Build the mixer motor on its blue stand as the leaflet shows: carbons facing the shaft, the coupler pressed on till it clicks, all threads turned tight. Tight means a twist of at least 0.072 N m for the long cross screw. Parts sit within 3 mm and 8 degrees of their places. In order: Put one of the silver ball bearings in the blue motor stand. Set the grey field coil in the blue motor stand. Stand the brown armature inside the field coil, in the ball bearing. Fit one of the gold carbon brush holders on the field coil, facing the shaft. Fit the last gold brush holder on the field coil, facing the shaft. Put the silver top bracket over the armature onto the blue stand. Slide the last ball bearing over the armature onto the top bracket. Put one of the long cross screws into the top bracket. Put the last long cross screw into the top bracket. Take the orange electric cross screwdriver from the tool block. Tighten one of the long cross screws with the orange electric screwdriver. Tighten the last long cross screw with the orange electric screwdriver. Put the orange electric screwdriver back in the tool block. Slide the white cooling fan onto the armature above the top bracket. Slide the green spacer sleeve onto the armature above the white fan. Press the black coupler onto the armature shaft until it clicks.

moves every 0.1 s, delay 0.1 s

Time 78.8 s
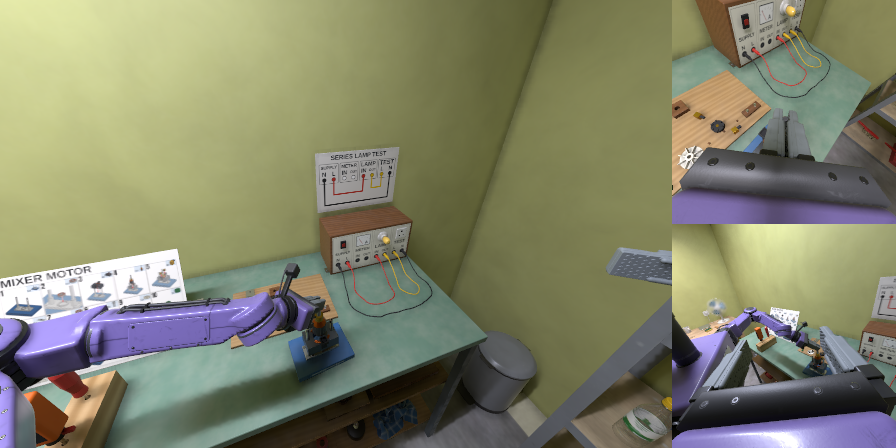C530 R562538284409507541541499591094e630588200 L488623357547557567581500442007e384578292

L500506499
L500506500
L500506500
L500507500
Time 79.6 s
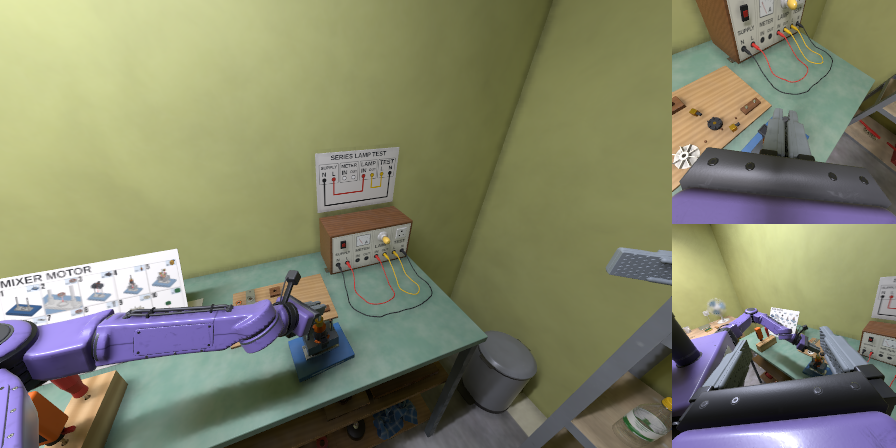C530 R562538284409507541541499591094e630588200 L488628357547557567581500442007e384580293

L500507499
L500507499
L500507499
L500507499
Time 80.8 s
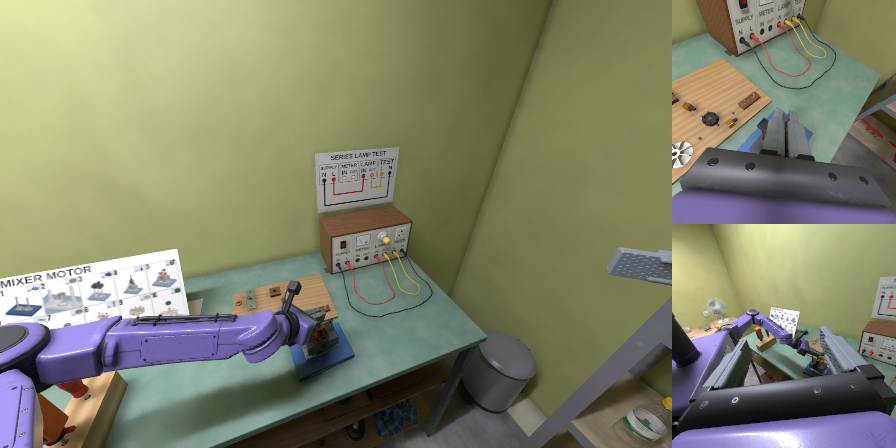C530 R562538284409507541541499591094e630588200 L488635357548557567581500442007e385582294

hold
L500500500500500500500
hold
hold
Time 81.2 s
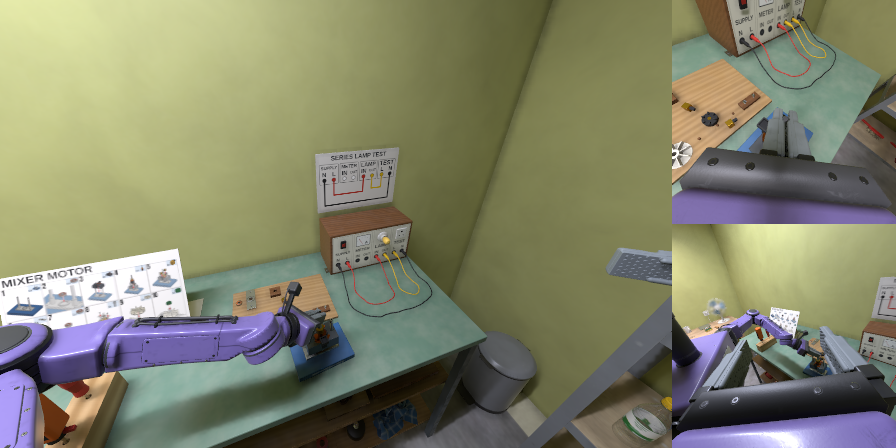C530 R562538284409507541541499591094e630588201 L488635357548557567581501442007e385582294

hold
hold
hold
L500500500499500500521
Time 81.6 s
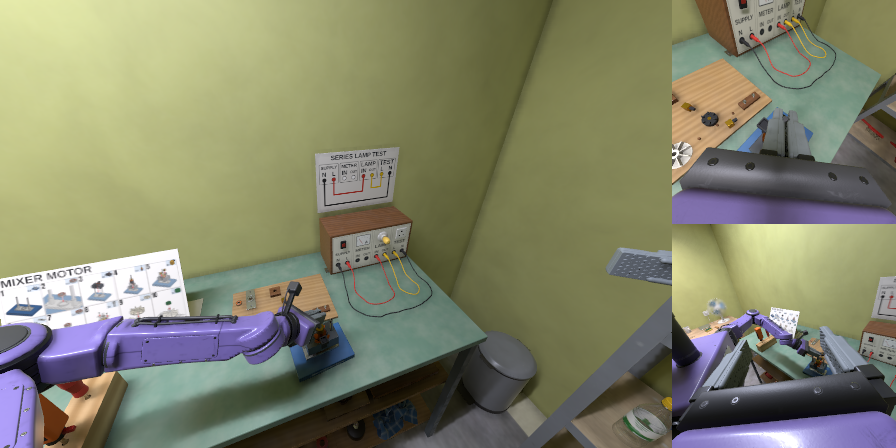C530 R562538284409507541541499591094e630588200 L488635357548557567581500442007e385582294

hold
L500500500
hold
hold
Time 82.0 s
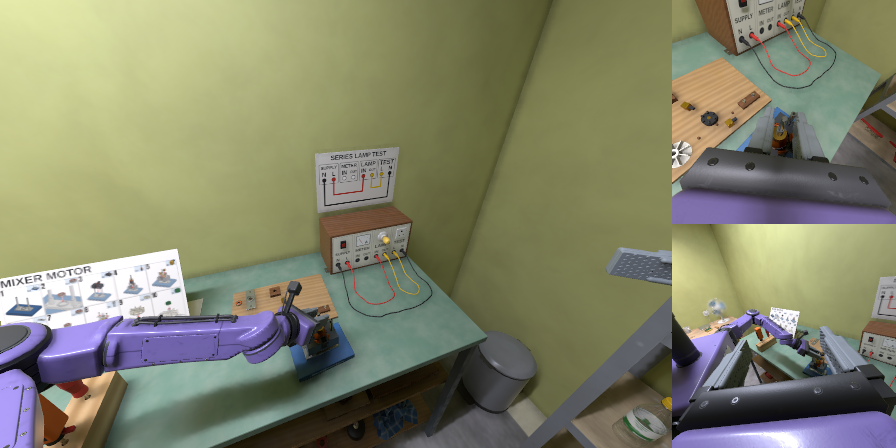C530 R562538284409507541541499591094e630588200 L488635357548558567581500442028e385582294

hold
L500487500
L500473500
L499455502500499500500
L497448504500497500500
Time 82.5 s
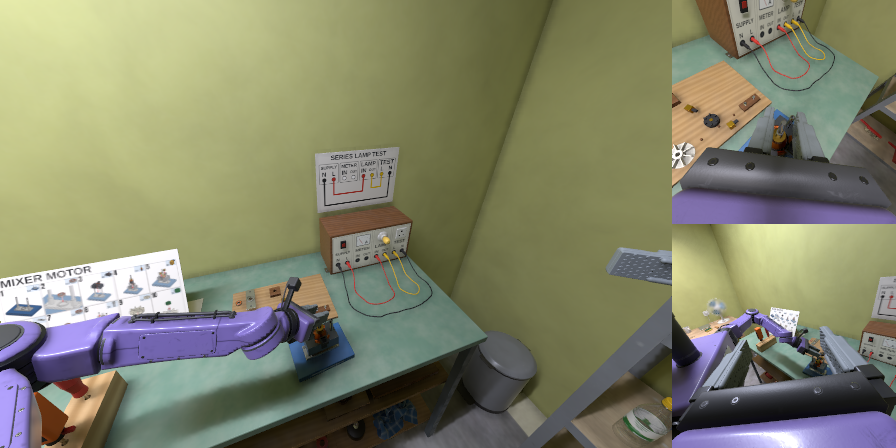C530 R562538284409507541541499591094e630588200 L488629357547557567581500442028e384580293

L490462513498491500500
L483484522497484500500
L477506529495478500500
L474518532495476500500
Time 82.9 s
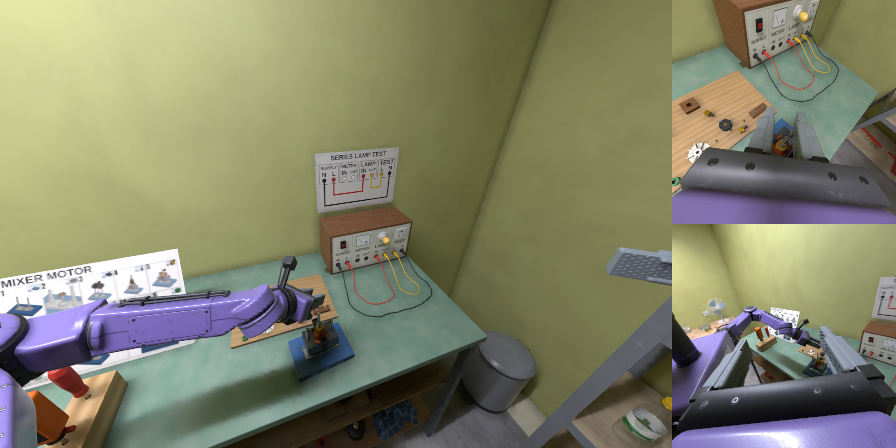C530 R562538284409507541541499591094e630588201 L484620363538559571589498454028e385576294

L473524532495475500500
L473526531495475500500
L473527531495475500500
L473527531496475500500
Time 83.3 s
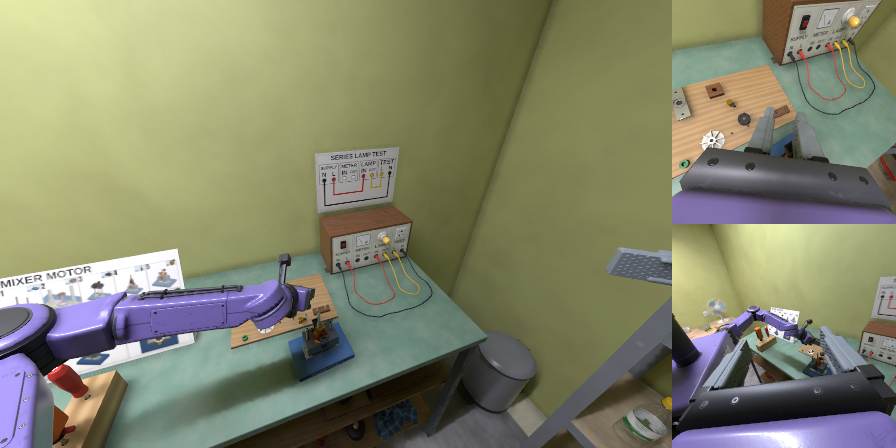C530 R562538284409507541541499591094e630588200 L475628373518564575598496480028e390576298

L473527531496475500500
L473527530495475500500
L473526530495475500500
L473527529495475500500
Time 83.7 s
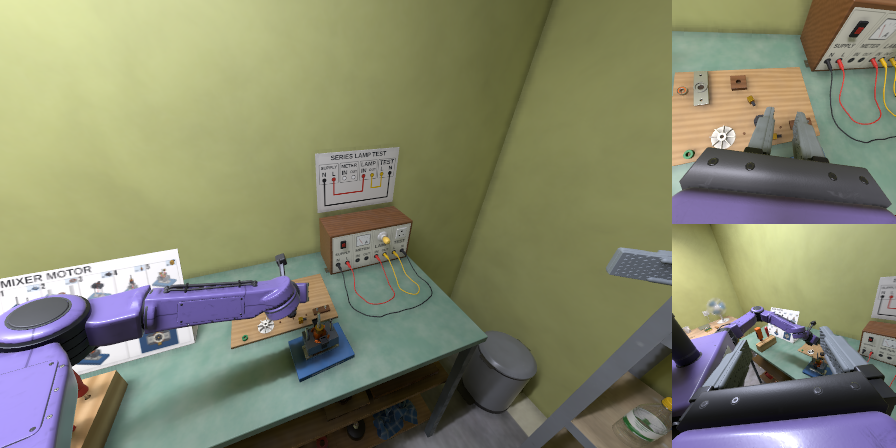C530 R562538284409507541541499591094e630588200 L466637383498568574600495507028e396578304

L474527528495475501500
L474527528495475501503
L474526528495476500500
L474526528496476500500
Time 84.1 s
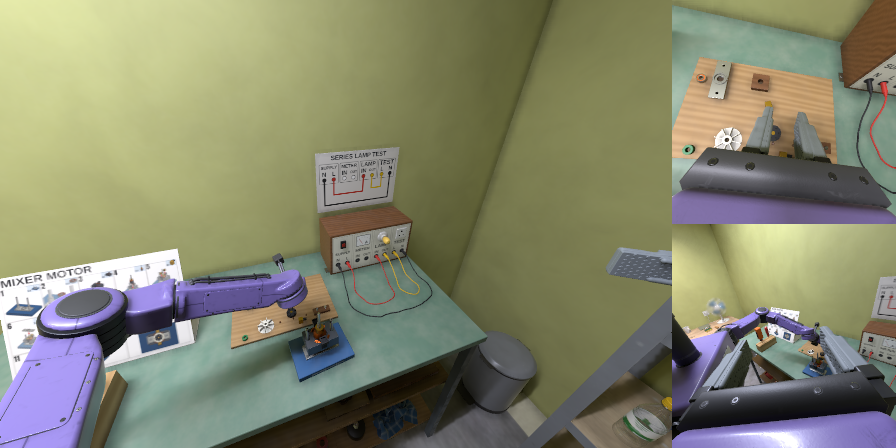C530 R562538284409507541541499591094e630588200 L458646392478572566594497534031e405580309

L474526527495476500500
L476526526496477500500
L481526520496481500500
L487526513498487500500
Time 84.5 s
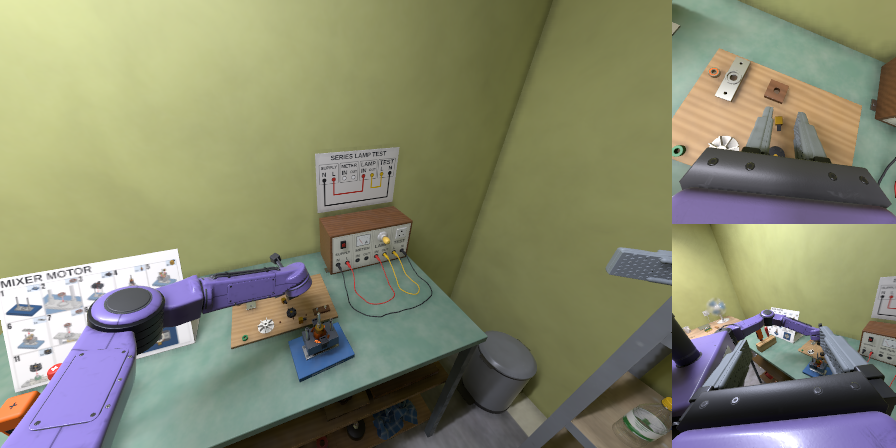C530 R562538284409507541541499591094e630588200 L450654401463575555582499557031e415585314

L493519507499493500500
L497510503
hold
hold
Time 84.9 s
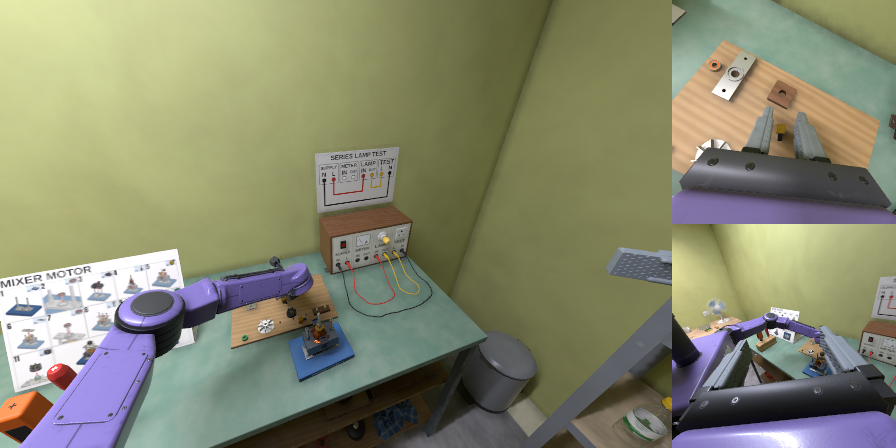C530 R562538284409507541541499591094e630588200 L448659402459575552578500562031e419588315

hold
L501510499500498500500
L501519499500497500500
L501524499500497500500
L500522499
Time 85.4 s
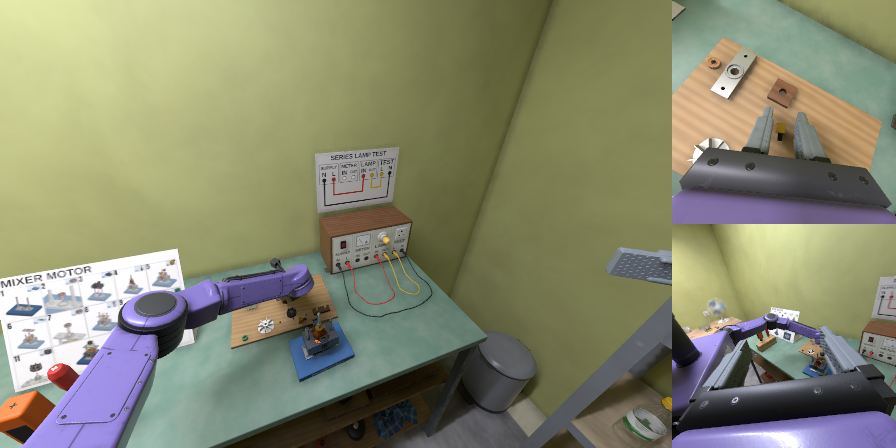C530 R562538284409507541541499591094e630588200 L448662402458575551577500564031e421590315

hold
L500507499
hold
L500501500500500500469
